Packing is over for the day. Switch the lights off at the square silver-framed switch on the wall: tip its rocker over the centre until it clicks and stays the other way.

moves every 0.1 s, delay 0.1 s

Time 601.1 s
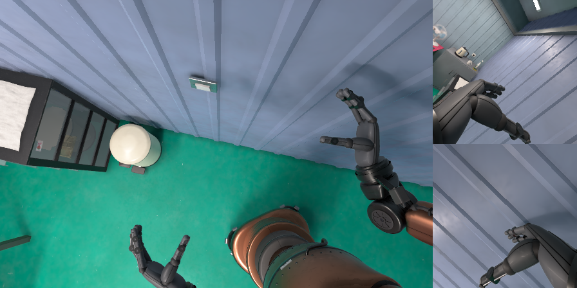C582 R550631279412484544545499590081t513490603i518589604m503590605r489590602e623588205 L469641224513485598599493486081t513510603i518411604m503411605r489410602e503588134

hold
Lt506497501i500497499m500499500
Lt531478501i501492497m500492499r500497499
Lt548452489i503480488m500481496r499489496
Lt541431472i504474481m500470487r497477488
Lt509426461i504477481m500472483r496475483
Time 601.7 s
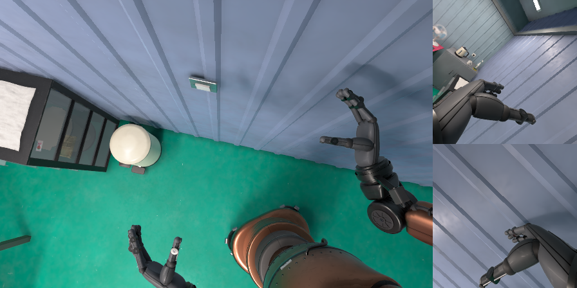C582 R550631279412484544545499590081t513490603i518589604m503590605r489590602e623588205 L469641224513485598599493486081t533499605i518406602m503405605r489408602e503588134

Lt488448469i502486487m500486490
Li501496496m500492493r499493493
Lt489491497i501498498m500497497
Lt494501505i501506505m500518512r500510508
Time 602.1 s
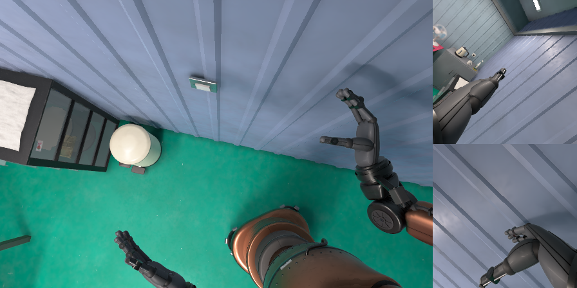C582 R550631279412484544544499590081t513490603i518589604m503590605r489590602e623588205 L469641224513485598599493486028t556420566i522382585m503376590r486382585e503588134

Lt492509511i502514511m501568514r503549518
Lt486514513i502519513m501589481r505581494
Lt481513509m501566451r505571458
Lt485510504i500509505r502536449
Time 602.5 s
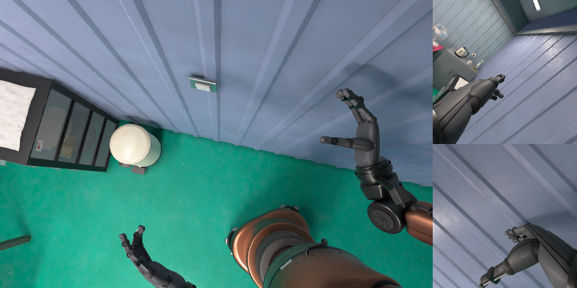C582 R550631279412484544545499590081t513490603i518589604m503590605r489590602e623588205 L469641224513485598599493486000t542424575i524396596m504441600r489433601e503588134

Lt492506502i500507503
Lt498502500m500499494
Lt500502501
L501504504500501500500t500502500
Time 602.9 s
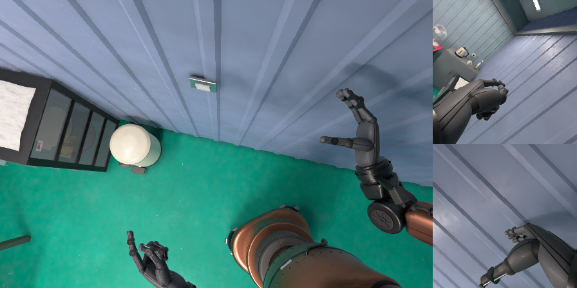C582 R550631279412484544545499590081t513490603i518589604m503590605r489590602e623588205 L469641224513485598599493486000t527433579i524407601m504467555r491469550e503588134

L503510511499502499500m500500499
L505517520498503498500
L506522527497504498500
L507528532497504498500
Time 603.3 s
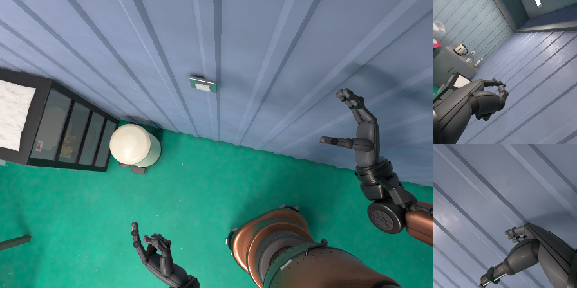C582 R550631279412484544545499590081t513490603i518589604m503590605r489590602e623588205 L470645229516486598598491483000t527434579i525407601m504466554r491469550e500590139

L509531535497504498500
L510533536497504498500
L511533537497504497500
L511533537497504497500
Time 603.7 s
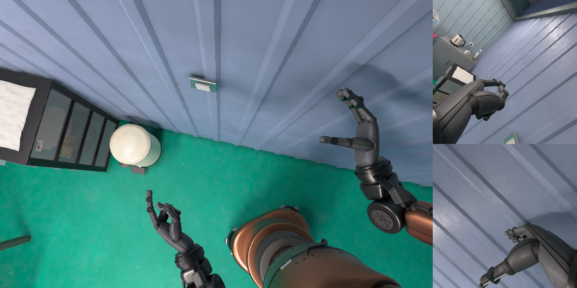C582 R550631279412484544545499590081t513490603i518589604m503590605r489590602e623588205 L474658243521490597597487478000t527435579i525407601m504466554r491469550e492598154

L511533536497504498500
L512534536497504498500
L512533536497504498500
L512533536497503498500
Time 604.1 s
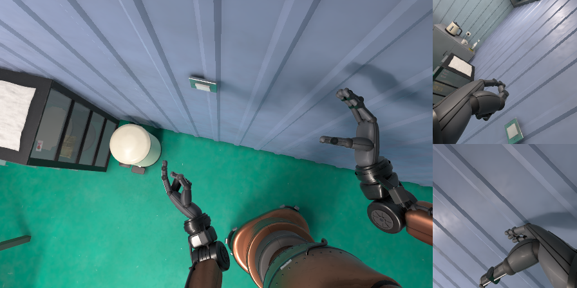C582 R550631279412484544545499590081t513490603i518589604m503590605r489590602e623588205 L479673260527493596594483472000t527435579i525407601m504466554r491469550e487609171

L512533536498503499500
L512533536498503499500
L512533536498502498500
L513533536498502498500
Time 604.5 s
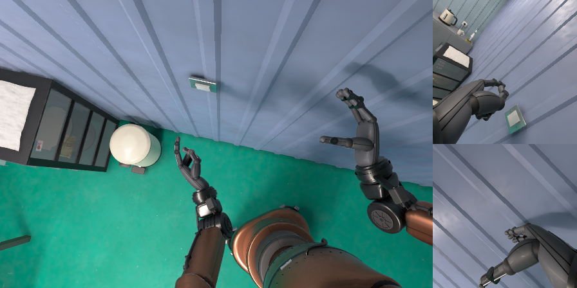C582 R550631279412484544545499590081t513490603i518589604m503590605r489590602e623588205 L484687275532495595593480468000t527435579i525407601m504466553r491469550e486623184

L513533536498502499500
L512530534498502499500e513531525
L511526530
L509521524499501499500
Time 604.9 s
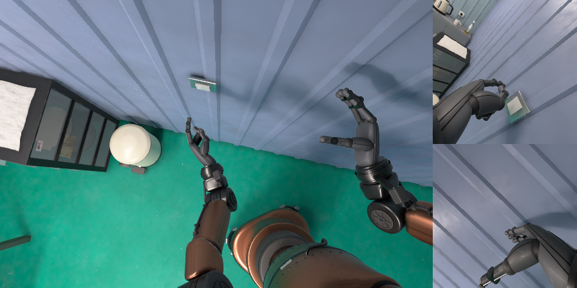C582 R550631279412484544545499590081t513490603i518589604m503590605r489590602e623588205 L489700289534497594591477466000t527435579i525407601m504466553r491469550e490638196

L507515517499501499500
R500499499 L504508510
hold
hold
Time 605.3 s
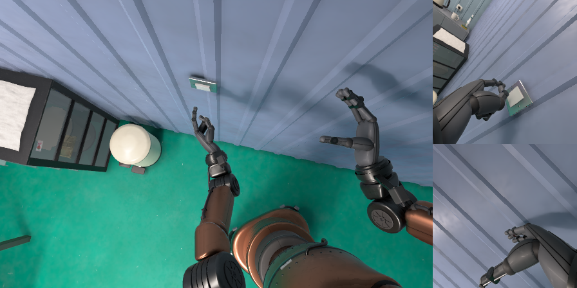C582 R550631279412484544545499590081t513490603i518589604m503590605r489590602e623588205 L493709299536498593590475465000t527435579i525407601m504466553r491469550e494646201

hold
hold
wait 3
L502499507
L505499515
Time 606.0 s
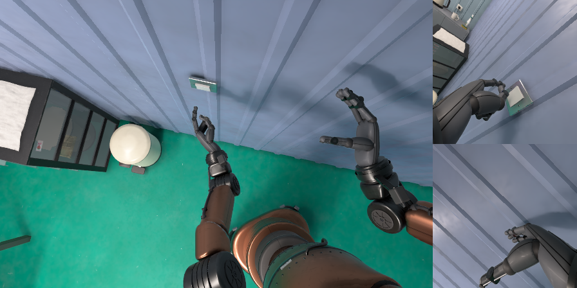C582 R550631279412484544545499590081t513490603i518589604m503590605r489590602e623588205 L493709299536498593590475465000t527435579i525407601m504466553r491469550e494646201

L508500522
L508501524
L506501522
L505500518
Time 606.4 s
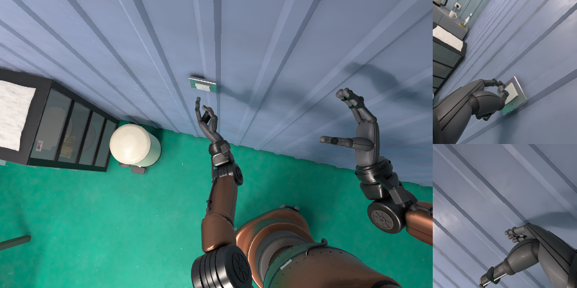C582 R550631279412484544545499590081t513490603i518589604m503590605r489590602e623588205 L496709308536498593590475465000t527435579i525407601m504466553r491469550e498650205

L504499513
L503499510
L502499508
L502500506
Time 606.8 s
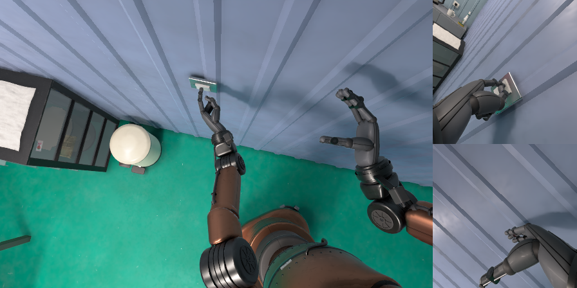C582 R550631279412484544545499590081t513490603i518589604m503590605r489590602e623588205 L497709314536498593590475465000t527435579i524407601m504466553r491469550e501654207

L502500505
L501500504i499501501
L501500504
hold
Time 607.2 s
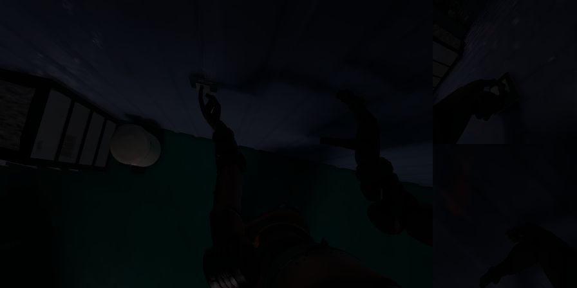C582 R550631279412483544544499590081t513490603i518589604m503590605r489590602e623588205 L498709315535498594591475466000t527435579i525408602m504466553r491469550e503655208

hold
L499500496i499500500
L497500486
L493500475
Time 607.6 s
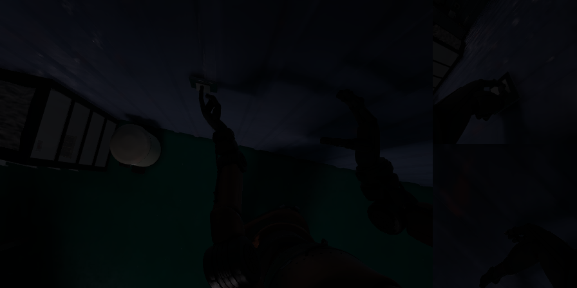C582 R551631279412484544545499590081t513490603i518589604m503590605r489590602e623588205 L498709315535498594591476466000t527435579i524408602m504466553r491469550e502655207

L491499467
L491499464
L493499468
L494500476
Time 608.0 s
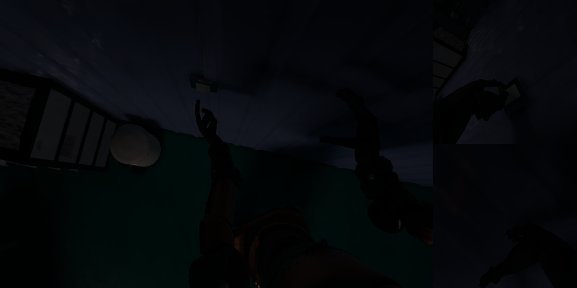C582 R550631279412484544544499590081t513490603i518589604m503590605r489590602e623588205 L495709304535498594590475465000t527435579i524408602m504466553r491469550e495648203

L496500484
L498500492
Le502498501
hold
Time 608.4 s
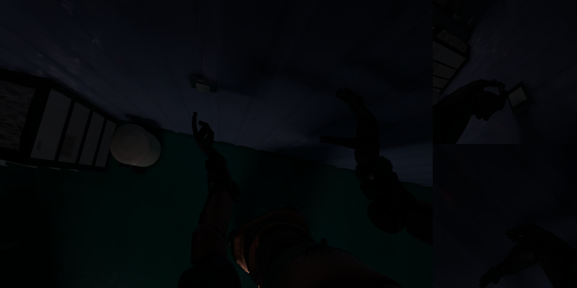C582 R550631279412484544544499590081t513490603i518589604m503590605r489590602e623588205 L492709295536498593590475465000t527435579i524408602m504466553r491469550e492645199

hold
hold
hold
Lt500501502m500500501
Lt499513513i498500501m500502510r500501504
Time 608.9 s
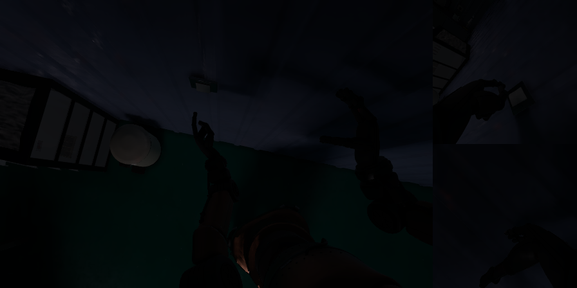C582 R550631279412484544545499590081t513490603i518589604m503590605r489590602e623588206 L492709295536498593590475465000t527435579i524408602m504466554r491469550e492644200

Lt495537525i496502501m500492534r500501523
Lt491559524i495503502m499465548r499482546
Lt489557512i496503501m499445538r498452546
Lt489543500m499453517r498442527
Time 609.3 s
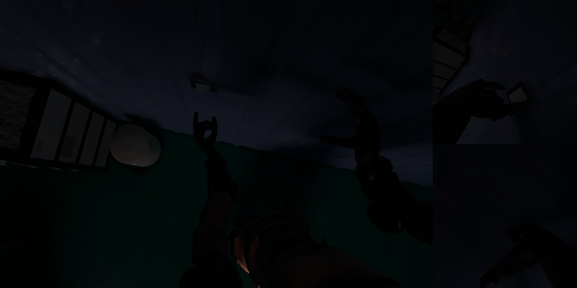C582 R550631279412484544545499590081t513490603i518589604m503590605r489590602e623588206 L492709295536498593590475465037t521479607i519409604m504448598r491463587e492644200

Lt493523496r499464507
Lm500491499r500485499
Lr500492499
Lr500494499
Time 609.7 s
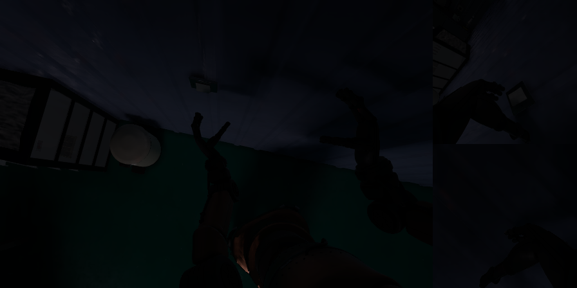C582 R550631279412484544545499590081t513490603i518589604m503590605r489590602e623588206 L492709295536498593590475465081t513510604i518411604m503412606r489416603e492644200

hold
hold
hold
hold
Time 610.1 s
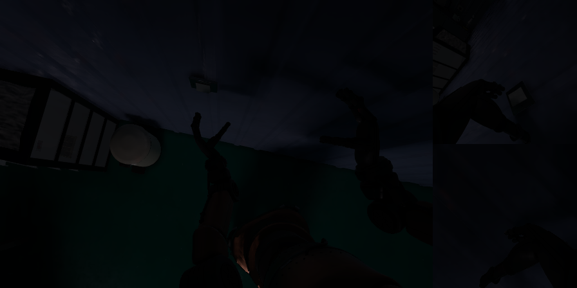C582 R550631279412484544545499590081t513490603i518589604m503590605r489590602e623588206 L492709295536498593590475465081t513511603i518411604m503411605r489410602e492644200

hold
hold
hold
hold
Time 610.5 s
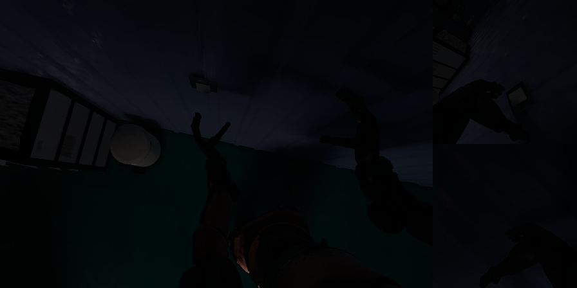C582 R550631279412484544545499590081t513490603i518589604m503590605r489590602e623588206 L492709295536498593590475465081t513511603i518411604m503411605r489410602e492644200

done
